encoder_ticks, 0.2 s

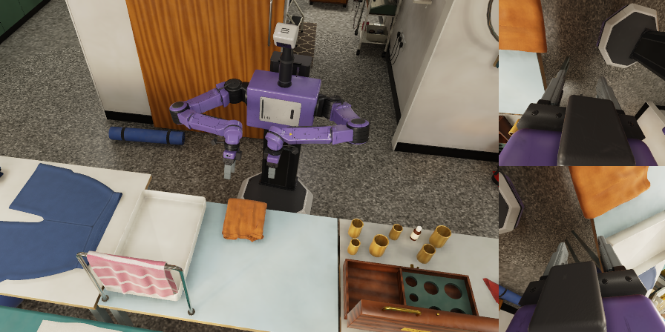R joints 79 52 109 125 -71 -117 17, 473 -155 920, 36 0 -93, 93 1 36, 60. L joints 112 28 79 112 -43 -99 22, 406 33 922, 2 0 -100, -100 -2 -2, 61. Torso joints 656. Base. Camera 1571 207 2215, -66 -16 -73, -25 97 1
2952,2639,3283,3468,1246,722,2245,60,3318,2370,2944,3325,1556,925,2300,61,656,0,0,2048

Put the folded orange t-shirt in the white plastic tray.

2913,2653,3278,3519,1129,769,2246,60,3320,2360,2926,3361,1448,965,2342,61,656,0,0,2048
